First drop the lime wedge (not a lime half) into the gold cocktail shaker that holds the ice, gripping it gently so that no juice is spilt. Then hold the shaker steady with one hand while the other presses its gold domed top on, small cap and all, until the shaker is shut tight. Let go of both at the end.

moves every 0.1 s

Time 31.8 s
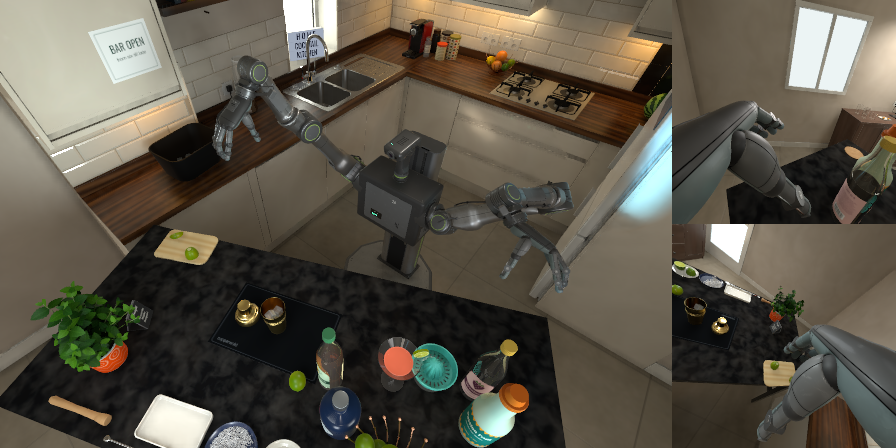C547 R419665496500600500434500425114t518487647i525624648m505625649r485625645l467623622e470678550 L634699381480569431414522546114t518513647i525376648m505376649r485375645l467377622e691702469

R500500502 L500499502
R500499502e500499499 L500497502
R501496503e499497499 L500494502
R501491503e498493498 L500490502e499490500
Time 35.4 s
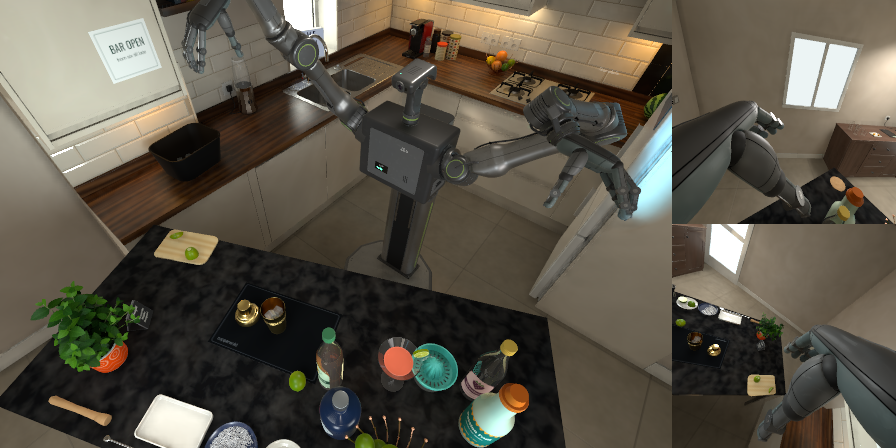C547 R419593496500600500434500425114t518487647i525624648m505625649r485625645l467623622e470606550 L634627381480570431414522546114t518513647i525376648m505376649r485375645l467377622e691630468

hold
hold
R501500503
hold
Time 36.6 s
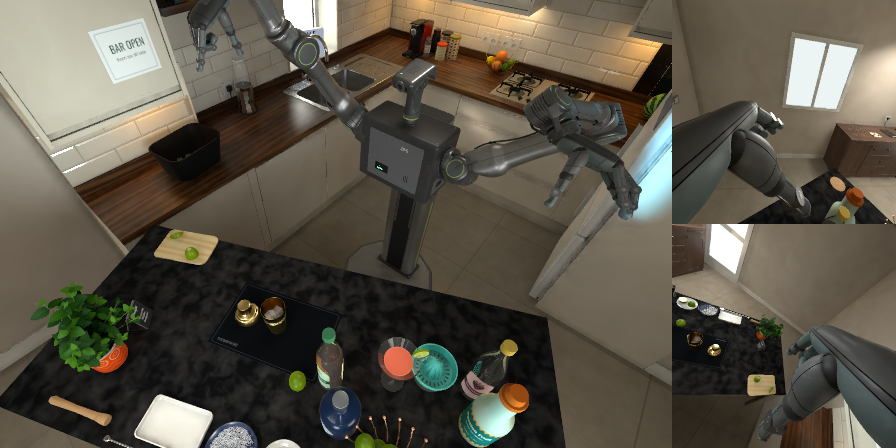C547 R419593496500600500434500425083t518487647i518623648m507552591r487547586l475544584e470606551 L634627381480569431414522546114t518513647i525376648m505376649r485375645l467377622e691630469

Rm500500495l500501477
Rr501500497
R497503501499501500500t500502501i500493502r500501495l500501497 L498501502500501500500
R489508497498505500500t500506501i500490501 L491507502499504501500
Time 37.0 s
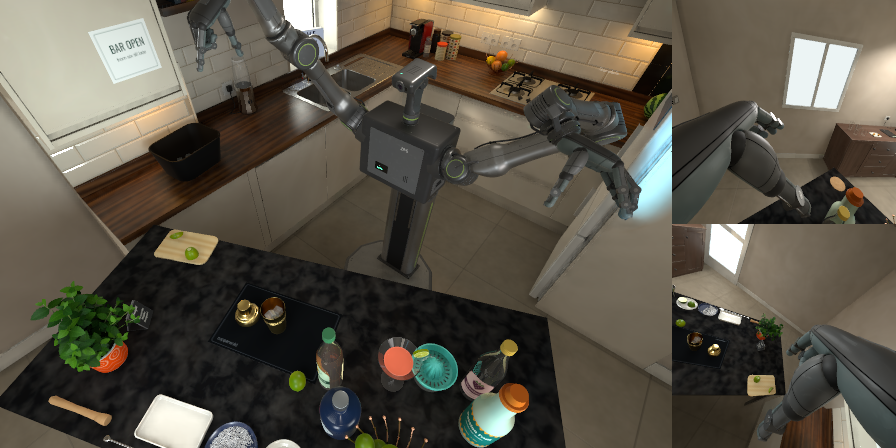C547 R419593496500600500433500425080t518488647i518620649m507552589r488548580l474547572e470606550 L634627381480570431414521547114t518513647i525376648m505376649r485375645l467377622e691630469

R477516491496510499500t500509501i500488501 L482516501499509502500
R463527484494515499500t500511501i500490500r500500499 L470525499499513503500
R455535480493519499500t500509500i500490500 L463532498499516503500
R451541480492521499500i500490500 L459535498499518504500
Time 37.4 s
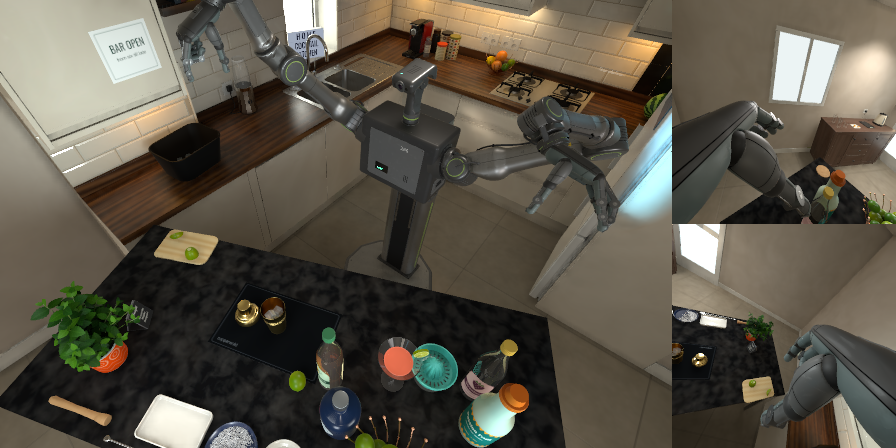C547 R407601490500600494422496438059t518501649i518605649m507552589r488548579l474547571e459617544 L625635380468568434421520558114t518513647i525376648m505375649r485375645l467377622e693637461

R454543483492521500500t500503499i500490500 L459534499499517504500
R462539487492518501500t500505500i500490500 L463529500500515503500
R470535491493515501500t500509500i500489500 L469523501500512503500e490538456
R474531495494514501500t500510500i500490500 L472519502500511502500e493523473
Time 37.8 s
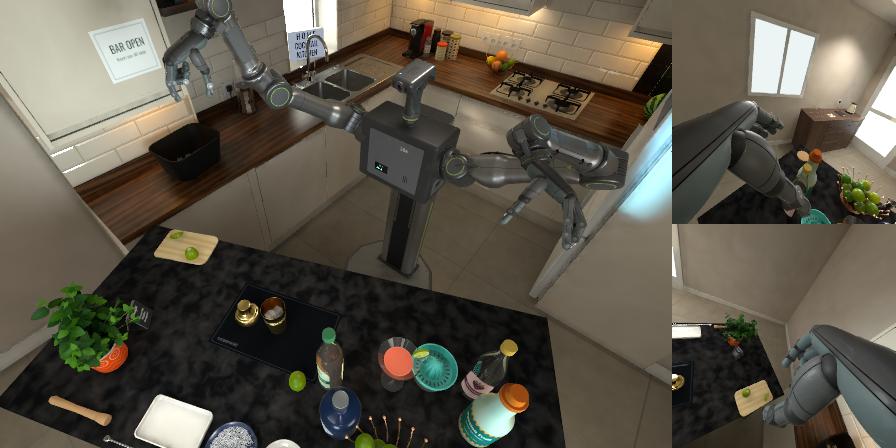C547 R395613484498599486412491454048t518506648i518593649m507552589r488548579l474547571e447634538 L613644379457567439430518569114t518513647i525376648m505375649r485375645l467377622e693651445

R477530497495513501500t500510500i500495500 L474517503501510502500e489529469
R479530496495512501500t500510500i500497500 L475517501501510502500e490523474
R480530495495512501500t500511500 L477517500501509502500e494515483
R480531495495512501500t500503499i500494499m500500499l501500499 L477517499500509502500
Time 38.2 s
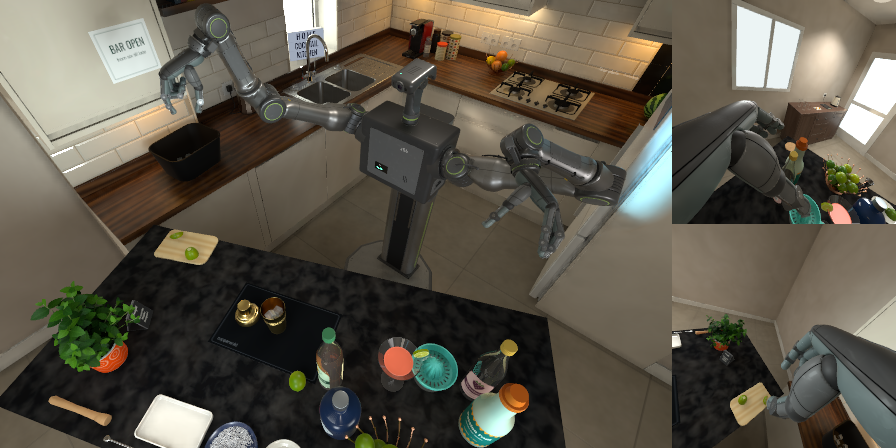C547 R387624482494598480406488469031t518521648i518587650m507552589r488548579l474547571e440646536 L603650380448566446438515577114t518513647i525376648m505375649r485375645l467377622e690659437

R480533496495512502500t501515497i502482496m500500497r500500497l501500497 L475517500500509501500e489522477
R480535498495513502500t500501500i500501500m501500500r501500500l501500500 L473516502500510502500e479535461
R479539497494514502500t500502500i499503500m500500501r500500501l500500501 L469517502500510502500e471545453
R476547495493516502500t499497501i498510501 L463520500501512502500
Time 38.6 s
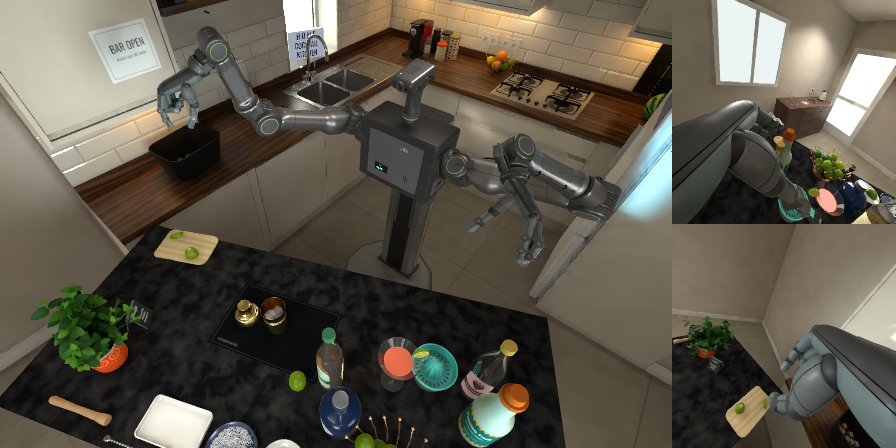C547 R380635480488596476403484484024t518525647i518583648m508552588r488548579l475547571e434659535 L593656380441565452447514583114t518513647i525376648m505375649r485375645l467377622e686667429

R475555495492518503500i499504501 L457523499501513502500
R474561497491519503500 L452525500501514502500
R475564498490520504500 L449525501501515502500
R475565499489520504500 L449525502502515502500
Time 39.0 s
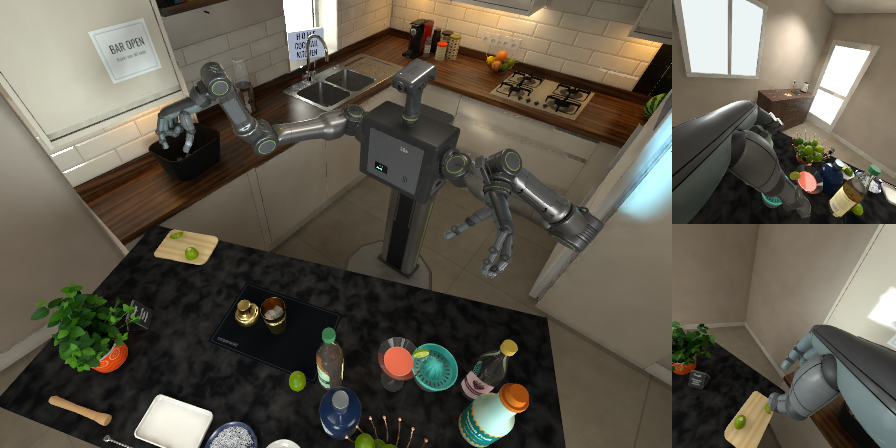C547 R371655478478593470402479507027t518525648i518587650m507552588r488548579l474547571e429680534 L578664379433564463460512591114t518513647i525376648m505375649r485375645l467377622e673681415

R477565499489521504500 L449525503502515502500
R478566500489521503500 L450525503502514502500
R479566501490521503500 L449525503502514502500
R479566502490520504500 L449525503502514502500
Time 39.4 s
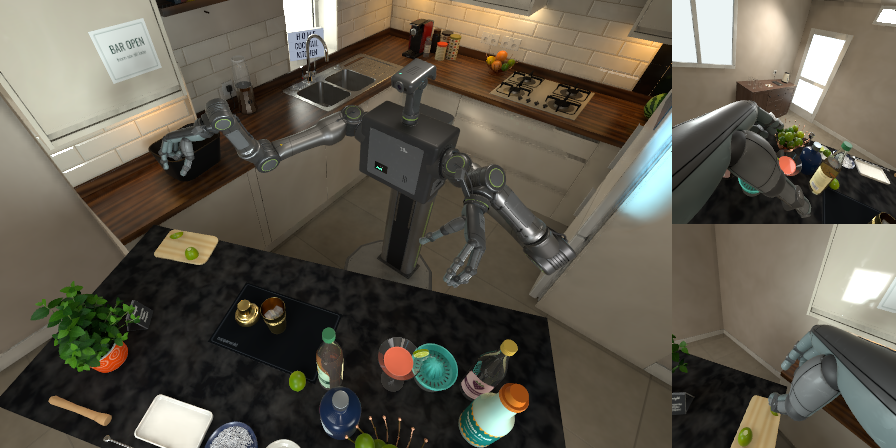C547 R364673477468588465407478530027t518525648i518587650m507552588r488548579l474547571e427701534 L563672380428564474473509596114t518513647i525376648m505375649r485375645l467377622e657696405

R479567502490520504500 L448525503502514502500
R480567503490520504500 L449525504502513502500
R481567504490520504500 L449525504502513502500
R482567505490520505500 L449526504502513502500
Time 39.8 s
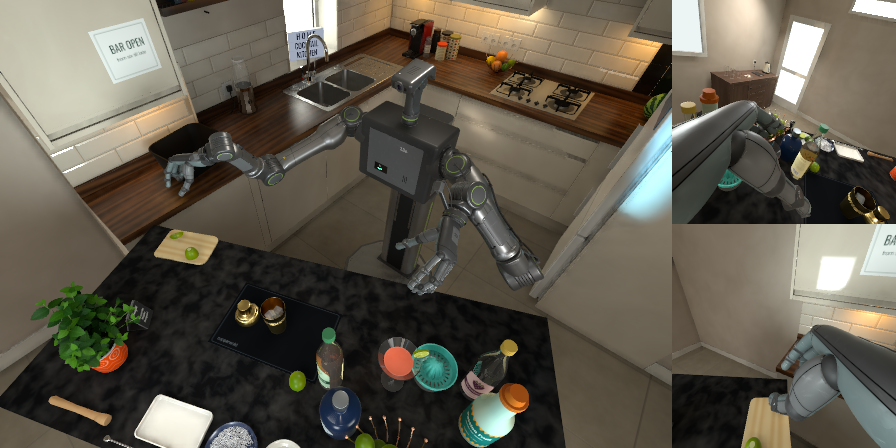C547 R356697478455582464419479554027t518525648i518587650m507552588r488548579l474547571e430720535 L544681382423563489490506599114t518513647i525376648m505375649r485375645l467377622e639711401

R483567505490520505500 L449526504502513502500
R483567505490520506500 L449526504502512502500
R484567506490520506500 L449526505502512502500
R485568507491519506500 L449526505502512502500
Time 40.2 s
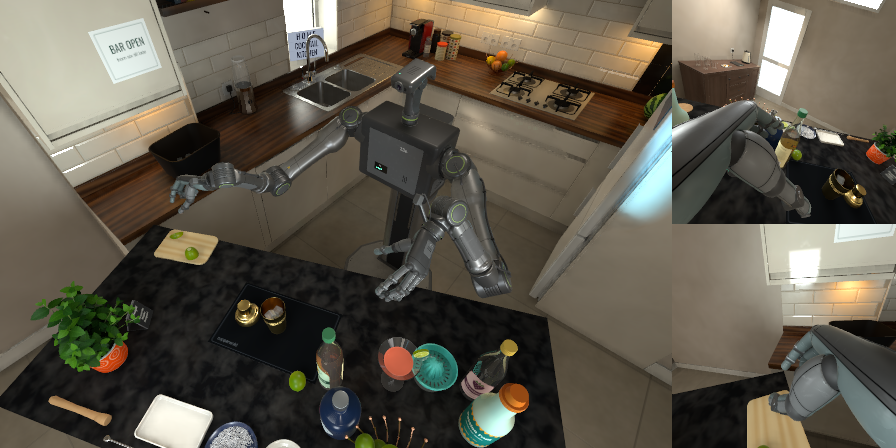C547 R350719479442574467435482573027t518525648i518587650m507552588r488548579l474547571e435735536 L527690383421562502504503600114t518513647i525376648m505375649r485375645l467377622e623725401

R486567507491518506500 L450525505502512503500
R489560507491516505500 L456522505502511502500
R491550507492513505500 L463518505502509502500
R495537506494510504500 L472513505501506502500
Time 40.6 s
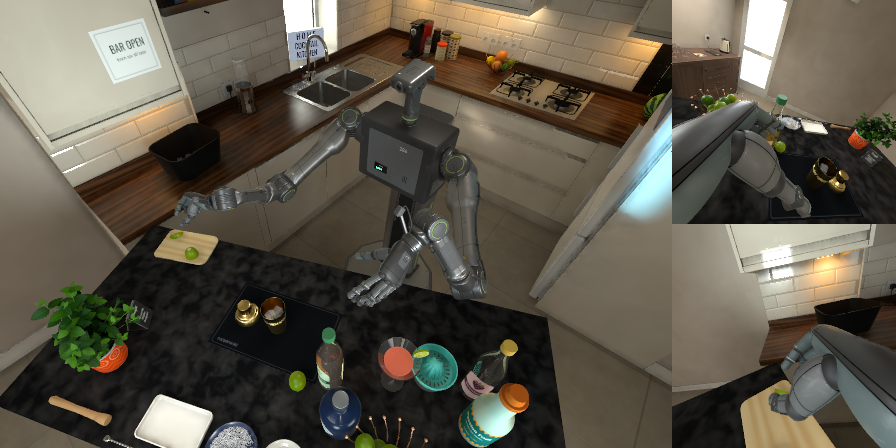C547 R345738481432568471449486585027t518525648i518587650m507552588r488548579l474547571e440745536 L512698385421560513517500599114t518513647i525376648m505375649r485375645l467377622e609736405

R497527505495508503500 L480509504501504501500
R498518504 L487505503500503501500
R499511503498503501500 L492503502
R499505502499502500500
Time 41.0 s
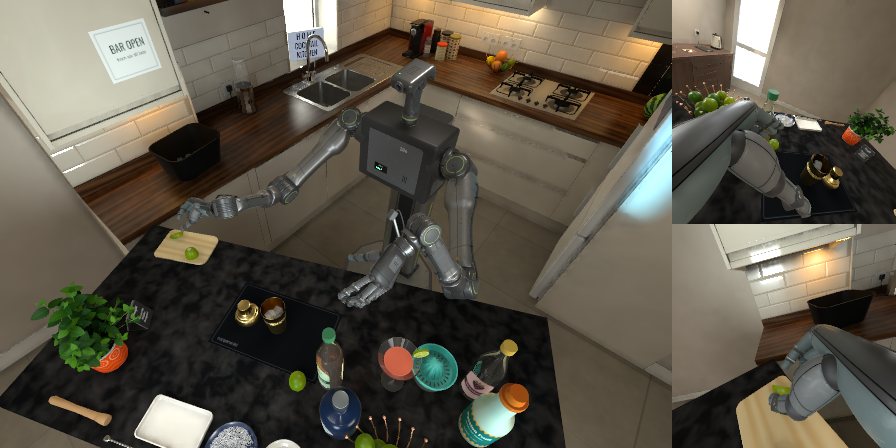C547 R344745482429565473455488588027t518525648i518587650m507552588r488548579l474547571e442748536 L508700386421559516520500598114t518513647i525376648m505375649r485375645l467377622e604739407

hold
R501499501
hold
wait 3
R501498503 L501498502
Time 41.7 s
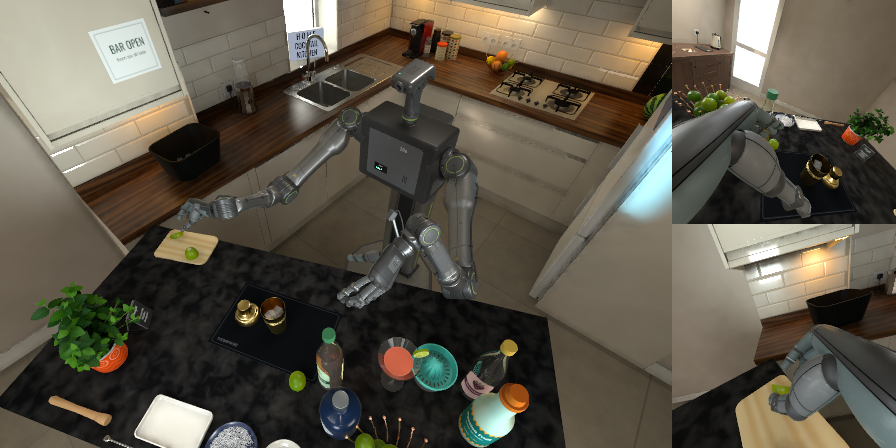C547 R344745482429565473455488589027t518525648i518587650m507552588r488548579l474547571e442748536 L507700386421559516520500598114t518513647i525376648m505375649r485375645l467377622e603740407

hold
hold
L501498502
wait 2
R496504503
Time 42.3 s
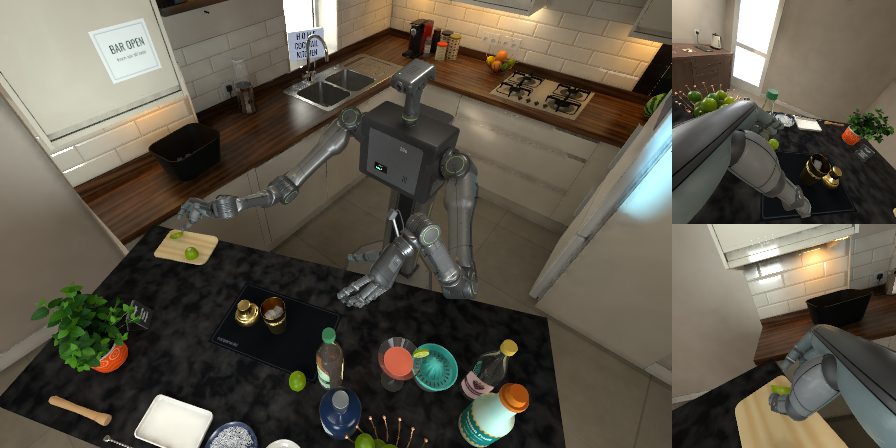C547 R344745482429565473455488589027t518525648i518587650m507552588r488548579l474547571e442748536 L508700386421559516520500598114t518513647i525376648m505375649r485375645l467377622e603740407

R491511506500499500500
R484520509
R479527511500498500500
R476531511
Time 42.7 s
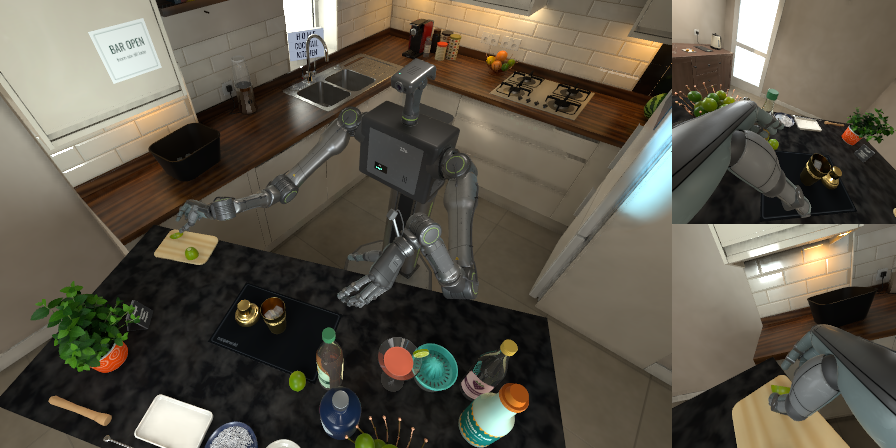C547 R340750484429565473455488588027t518525648i518587650m507552588r488548579l474547571e441749538 L508700386421559516520500598114t518513647i525376648m505375649r485375645l467377622e603740407

R476533510500498501500
R479530508
R484526506
R489520503
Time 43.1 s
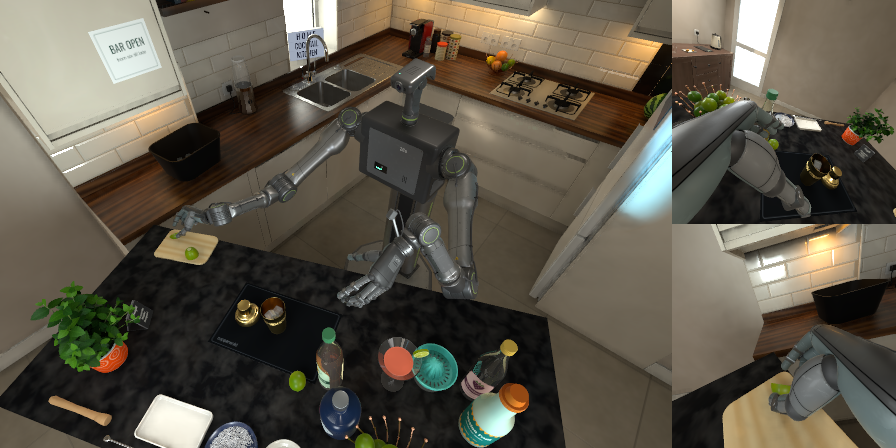C547 R333760487429565472453487587027t518525648i518587650m507552588r488548579l474547571e440750541 L507700386421559516520500598114t518513647i525376648m505375649r485375645l467377622e603740407

R493516501
R496511500
R498507500
hold
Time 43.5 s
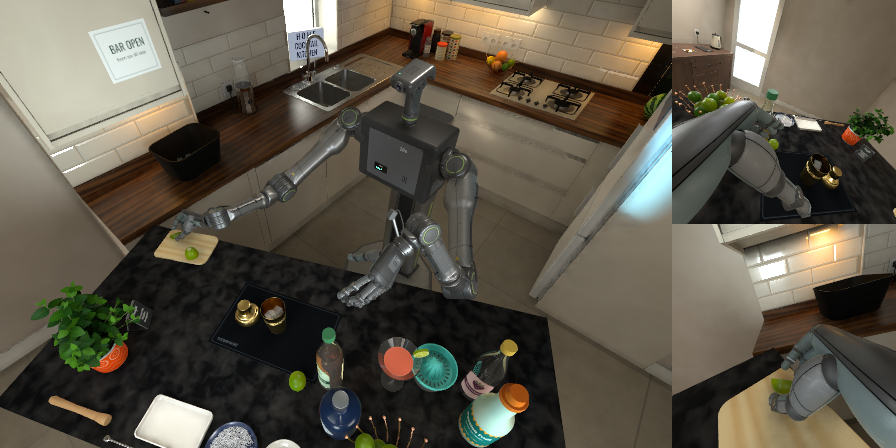C547 R330765487429565471453488587027t518525648i518587650m507552588r488548579l474547571e440749540 L508700386421559516520500598114t518513647i525376648m505375649r485375645l467377622e603740407

hold
hold
hold
R502501502t500504500i500495499
R502503502t500505500i500493499
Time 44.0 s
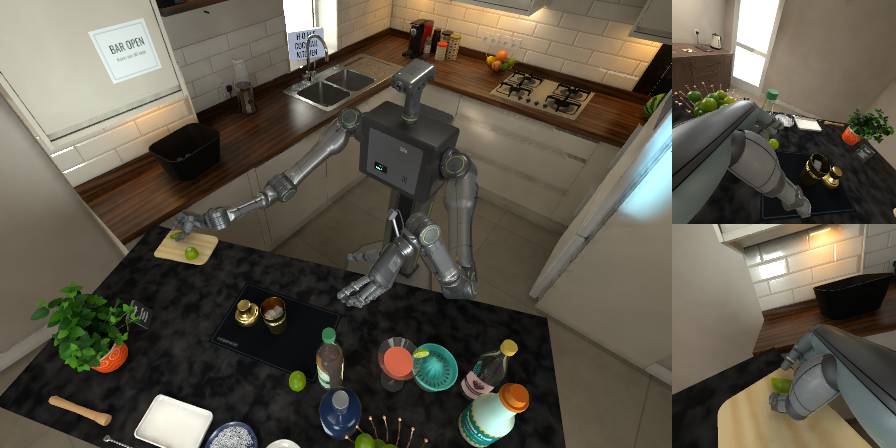C547 R330766486429565471453488587025t518526648i518586649m507552588r488548579l474547571e440749540 L507700386421559516520500598114t518513647i525376648m505375649r485375645l467377622e603740407

Rt500505500i500494500
Rt500504500i500496500
R501500502t500503500i500496500
Rt500503500i500495500
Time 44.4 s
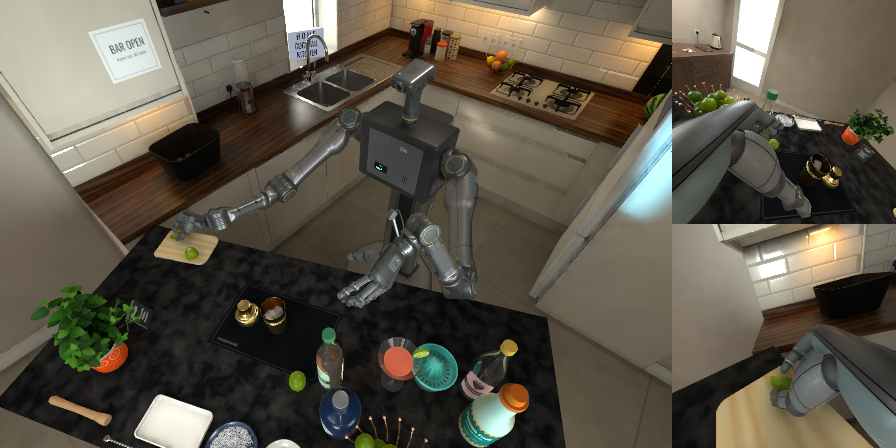C547 R331766487429565471453488587016t519532648i518579649m507552588r488548579l474547571e440749540 L508700386421559516520500598114t518513647i525376648m505375649r485375645l467377622e603740407

Rt500504500
Rt499504500i500495500
Rt499504500i500495500
Rt499504500i500495500
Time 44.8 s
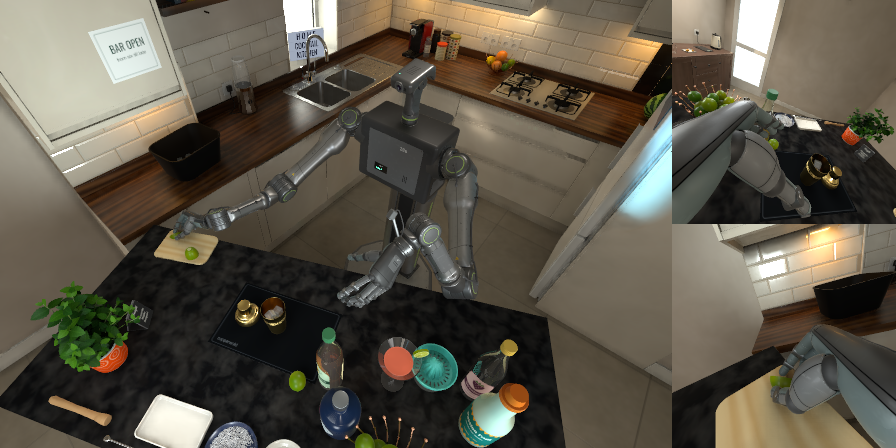C547 R330767487429565471453488587009t519536648i518574649m507552588r488548579l474547571e440749540 L508700386421559516520500598114t518513647i525376648m505375649r485375645l467377622e603740407

Rt499504500i500495500
Rt499504500i501495500
Rt499504500i501494500
Rt499502499i500497499
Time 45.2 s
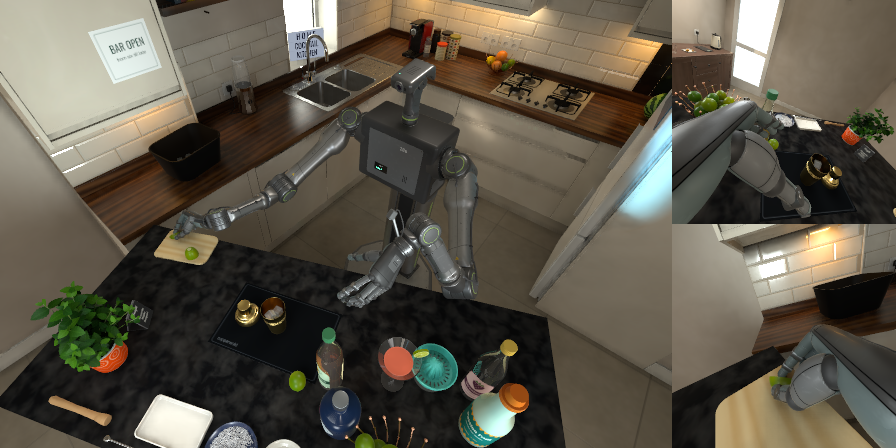C547 R330767487429565471453488587004t519539648i519569650m507552588r488548579l474547571e440749540 L508700386421559516520500598114t518513647i525376648m505375649r485375645l467377622e603740407

Rt500505498i501495497m500500497r500500497l501500497
Rt500504498i501496498m500500496r500500496
Rt500506499i501495499l501500497
Rm500500496r500501497l500500497
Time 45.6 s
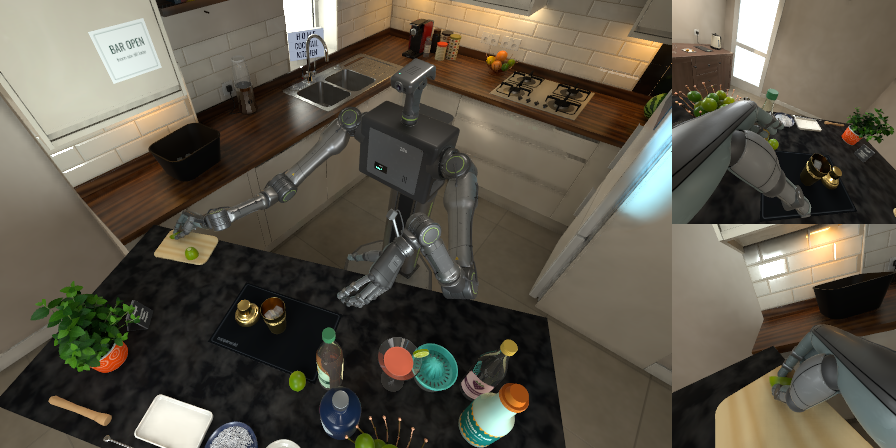C547 R330767487429565471453488587003t519540648i519569650m507552584r488548575l475547568e440749540 L507700386421559516520500598114t518513647i525376648m505375649r485375645l467377622e603740407

R501492501t500505499l500501498 L498500501500501500500
R502480500r500501498l500501498 L492502501500503500500
R507467493499497500500 L484505501500505500500
R517457482498493499500 L476509501500507500500
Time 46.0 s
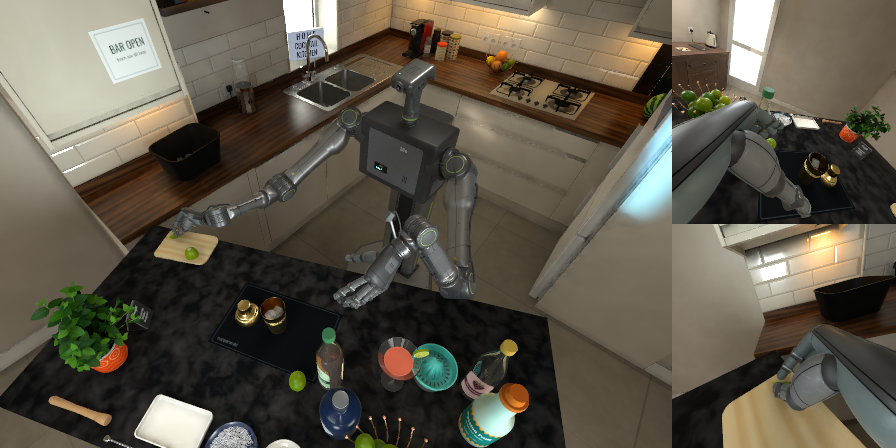C547 R331762486430565471453488587000t518542647i520565649m507552582r488549573l474548565e439748540 L505701386421559518523500597114t518513647i525376648m505375649r485375645l467377622e601740407

R528457471497488499500m500500499 L472512500501509499500
R537461462497484499500 L469515500501509498500
R536472464498484499500t499499501i499501501m500500507r500499506l500499506 L474514499501508498500
R525483476t499501501i499499501 L483509500
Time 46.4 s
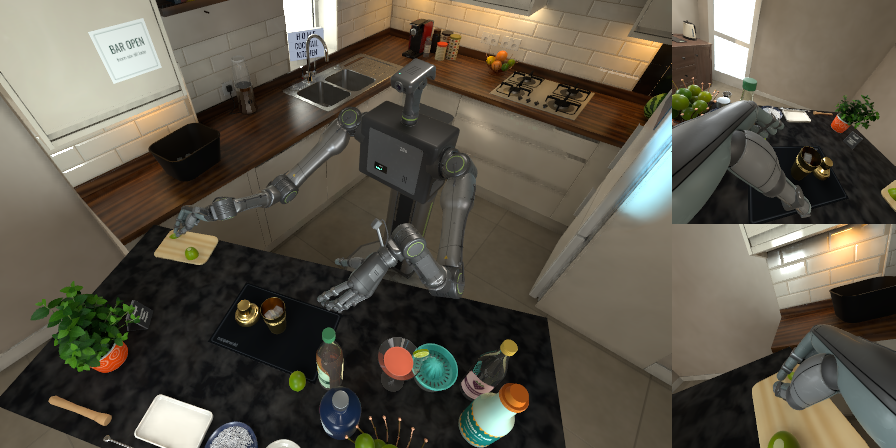C547 R342749473436565458439491578000t518543647i519565649m507552585r488548576l474547569e441750539 L495706386425560527533498594114t518513647i525376648m505375649r485375645l467377622e593743410

Ri500498501
Rt500504500i501496500
R502499501t500504501
Rt500504500
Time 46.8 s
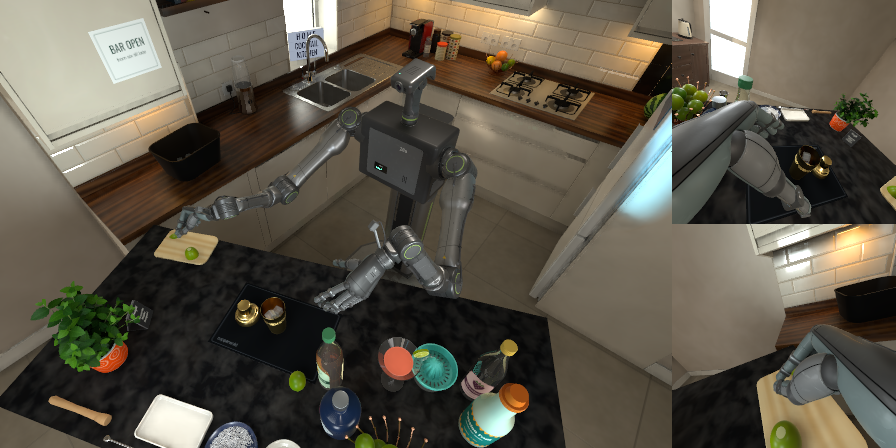C547 R344748472438565456437491577000t518546648i520562650m507552588r488548579l474547571e442751538 L494706386425561528534498594114t518513647i525376648m505375649r485375645l467377622e592743411

R501499501t500501500i499500500
R499500503500501500500t500497499i499507500
R496501507501502500500t500494500i499509500
R492504513501503500500t500491500i498514501
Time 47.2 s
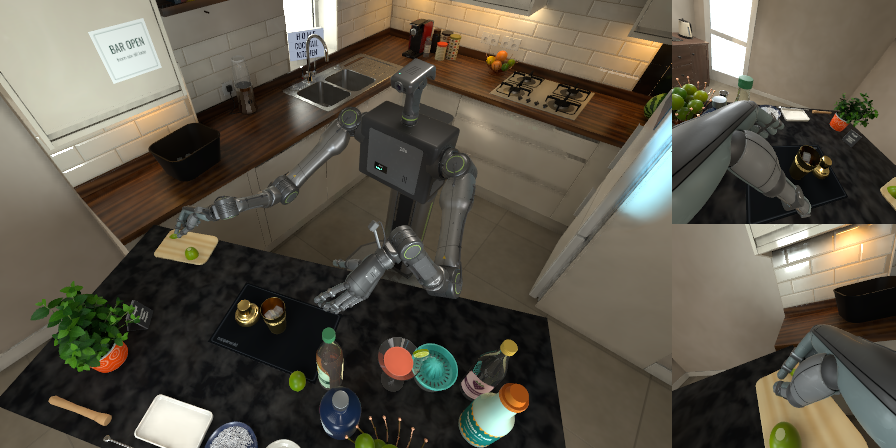C547 R343749473437565457438491578000t518543648i519569650m507552588r488548579l474547571e442751538 L494706386425561528534498594114t518513647i525376648m505375649r485375645l467377622e592743411

R489507518502504500500t500489500i499511499
R487510521502505500500t500489500i499510499
R485510522503506500500t500489500i500510499
R485510523503506500500t500491500i499509500
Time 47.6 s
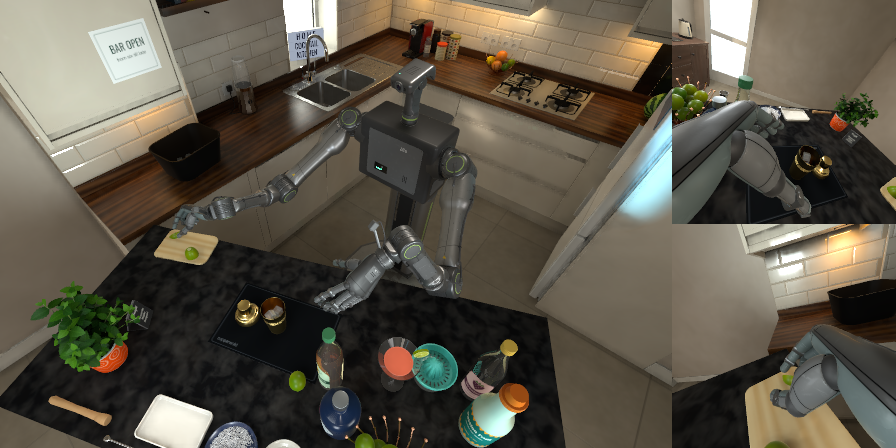C547 R338752479435566462442489581020t518529648i518583649m507552589r488548579l474547571e440750541 L494706386425561528534498594114t518513647i525376648m505375649r485375645l467377622e592743411

R485510523503506500500t500494500i500506500
R486511521503506500500
R486514519502506500500
R488517515
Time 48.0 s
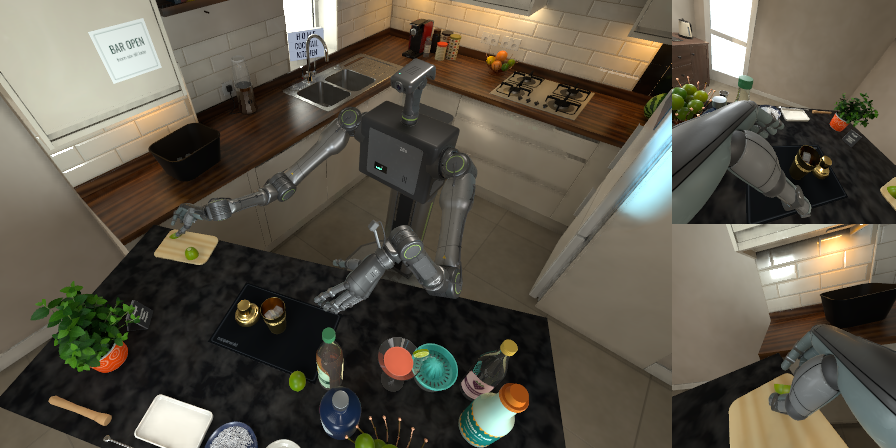C547 R333756486433567469447487584027t518525648i518587649m507552589r488548579l474547571e439750542 L494706386425561528534498594114t518513647i525376648m505375649r485375645l467377622e592743411

R490519511501503500500
R493519507
R495518503
R497515500
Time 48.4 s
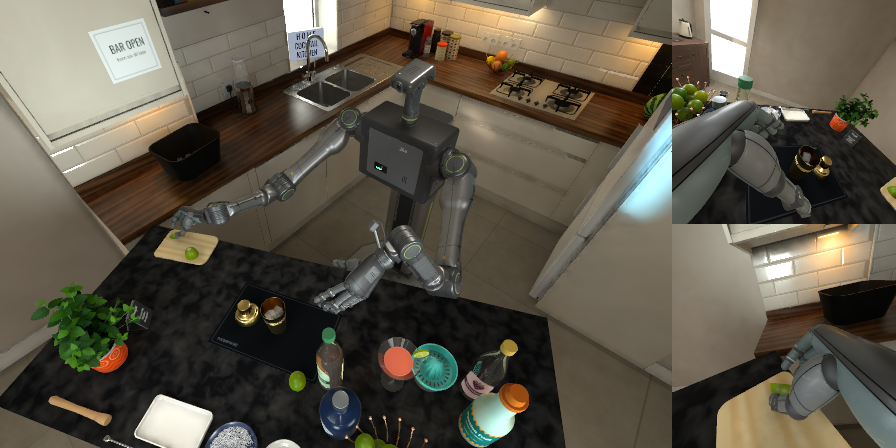C547 R331763488432568470449486585027t518525648i518587649m507552589r488548579l474547571e438750543 L494706386425561528534498594114t518513647i525376648m505375649r485375645l467377622e592743411

R498513500
R499510500
R500507501
R500505501
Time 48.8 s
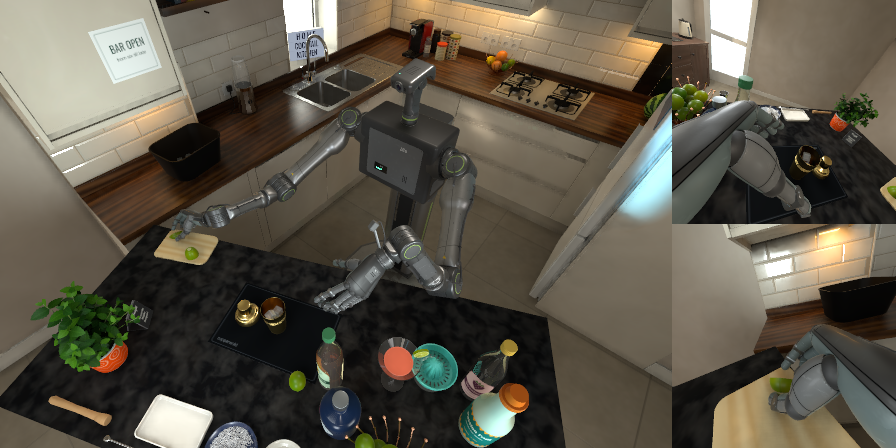C547 R330766487432567470449486585026t518525648i518587649m507552589r488548579l474547571e439750542 L494706386425561528534498594114t518513647i525376648m505375649r485375645l467377622e592743411

R500504501
Rt499499500
hold
R500503501t497498500
hold
Rt496497500
hold
R500502502500499501500t497500500i500498500
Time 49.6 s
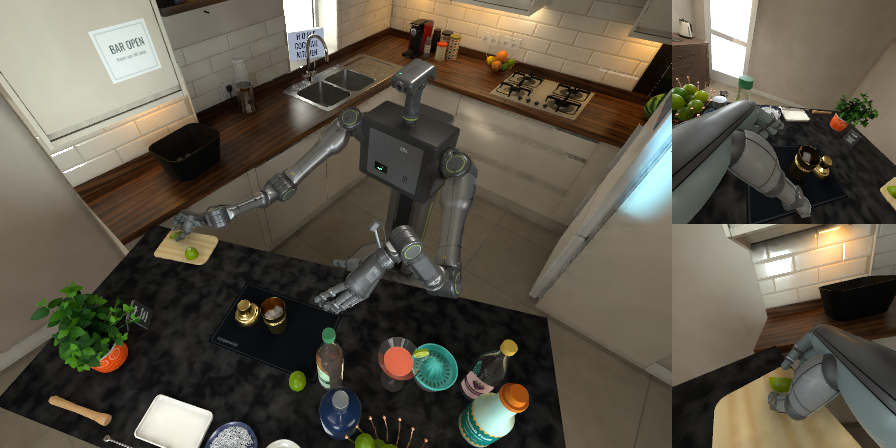C547 R330767487432567470449486585026t520526648i518587649m507552589r488548579l474547571e439750542 L494706386425561528534498594114t518513647i525376648m505375649r485375645l467377622e592743411

R501501502498498504500t498503500i500496500
R501500503495497507500i500496500
R501501505493496510500t498503500i499496500
R501501505493496510500t498503500i499496500
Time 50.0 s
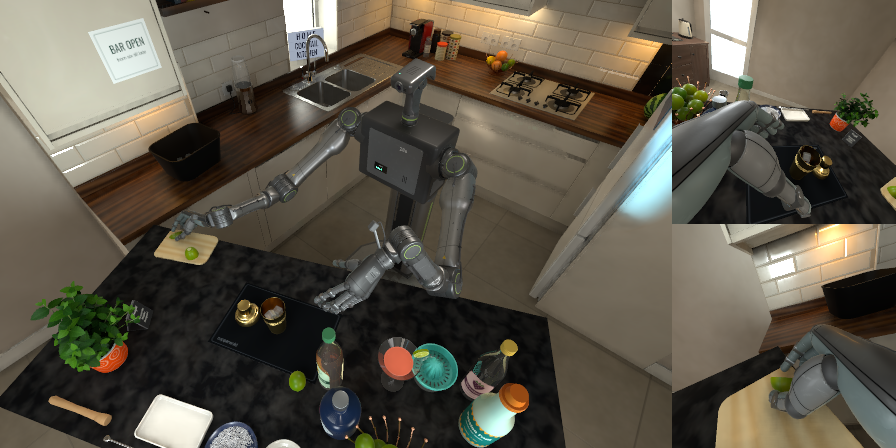C547 R330767487429560464447487584020t519529648i518582649m507552588r488548579l474547571e440754545 L494707386425561528534498594114t518513647i525376648m505375649r485375645l467377622e592743411

R501501505494497509500t499503500i500495500
R501501503495498507500t499503500i500495500
R501501502t499503500i500495500
R501501501t499503500i500495500
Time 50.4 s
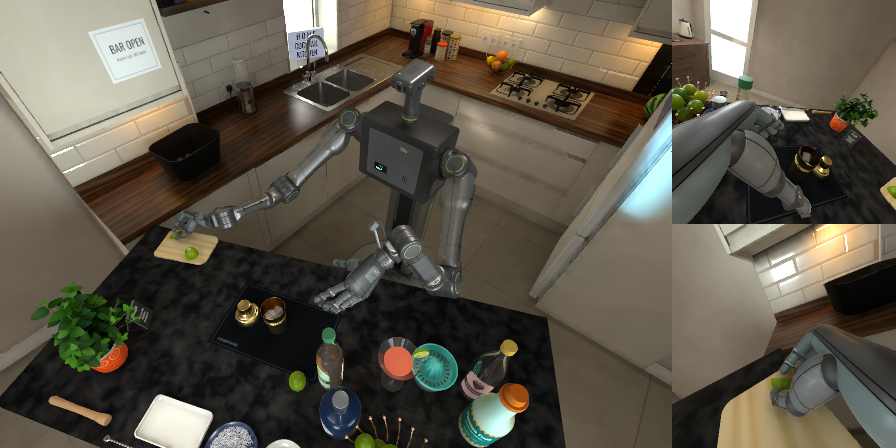C547 R329767488426553460446487583015t519532648i518577649m507552588r488548579l474547571e441759549 L494706386425561528534498594114t518513647i525376648m505375649r485375645l467377622e592743411

Rt499503500i500495500
R501501502t499503500i500495500
Rt499504500i501495500
Rt499504500i501494500
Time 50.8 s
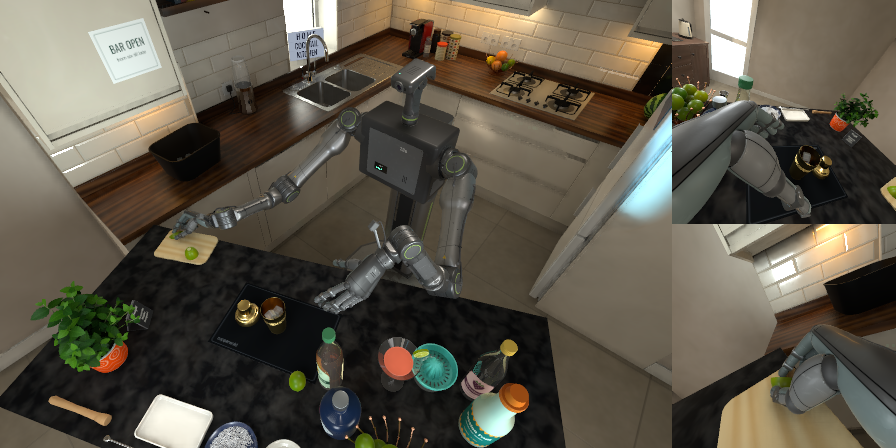C547 R330767488425553459446487583008t519536648i519571649m507552588r488548579l474547571e442760549 L494706386425561528534498594114t518513647i525376648m505375649r485375645l467377622e592743411

Rt499504500i501494500
Rt498500500i500498500
Rt499504499i501496498m500500499r500500499l501500499
Rt499505498i501495497m500500496r500500496l501500497
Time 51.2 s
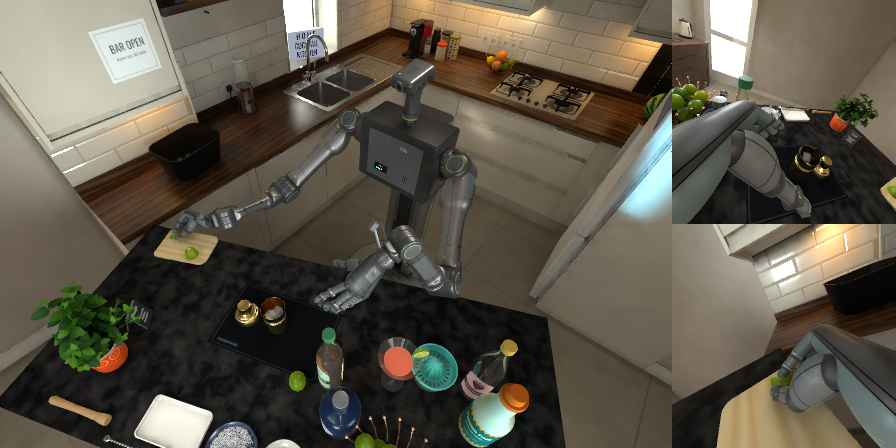C547 R330767488425553459446487583005t520537648i519568649m507552588r488548578l475547571e442760549 L494706386425561528534498594114t518513647i525376648m505375649r485375645l467377622e592743411

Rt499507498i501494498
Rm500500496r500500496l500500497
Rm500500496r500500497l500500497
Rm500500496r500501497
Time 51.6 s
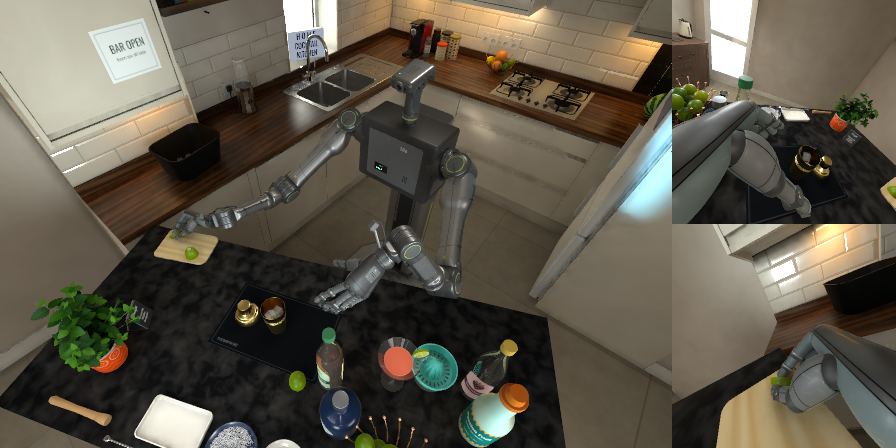C547 R329767488425553459446487583004t520538648i519567649m508552583r488547573l475547567e442760549 L494706386425561528534498594114t518513647i525376648m505375649r485375645l467377622e592743411

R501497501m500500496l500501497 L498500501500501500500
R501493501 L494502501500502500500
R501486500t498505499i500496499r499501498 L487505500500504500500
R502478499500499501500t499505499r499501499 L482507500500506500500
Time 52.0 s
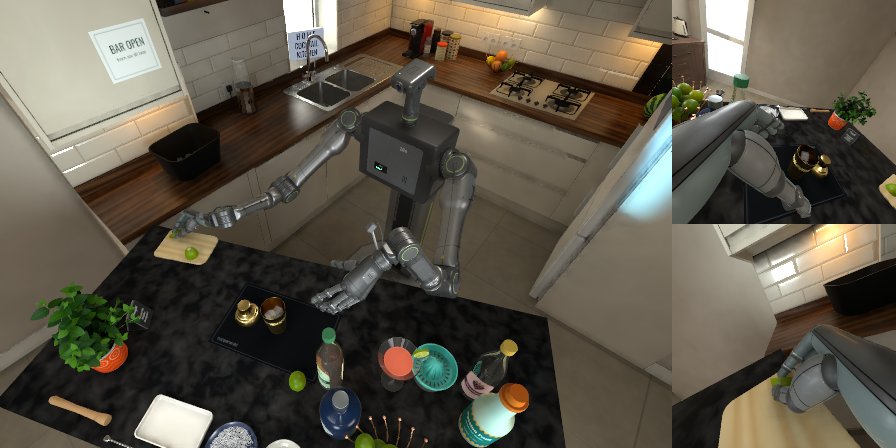C547 R330766488426553459446487583004t518538648i519568649m508553579r488549571l474548564e441759549 L492707386426561529536498593114t518513647i525376648m505375649r485375645l467377622e590744411

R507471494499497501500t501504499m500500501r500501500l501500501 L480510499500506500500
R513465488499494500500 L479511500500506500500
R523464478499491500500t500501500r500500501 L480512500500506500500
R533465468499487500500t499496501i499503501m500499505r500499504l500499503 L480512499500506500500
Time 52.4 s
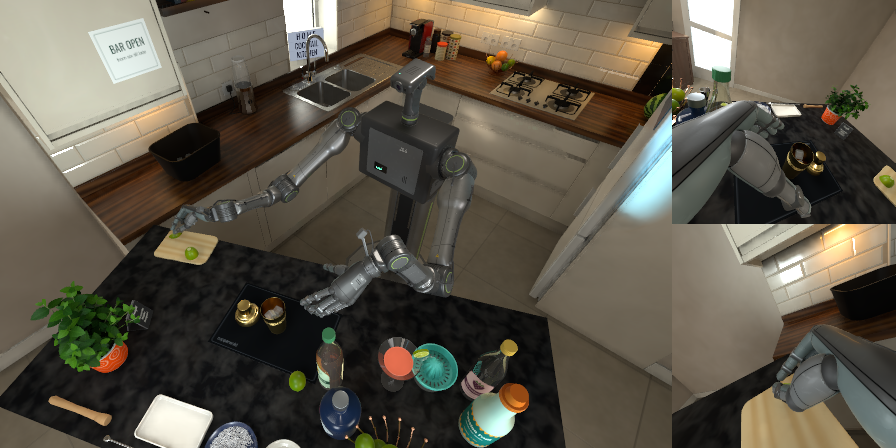C547 R334755483428552454440488579000t519542647i520564648m508552580r488549572l475548565e441758549 L484711386429561535543498590114t518513647i525376648m505375649r485375645l467377622e585745413

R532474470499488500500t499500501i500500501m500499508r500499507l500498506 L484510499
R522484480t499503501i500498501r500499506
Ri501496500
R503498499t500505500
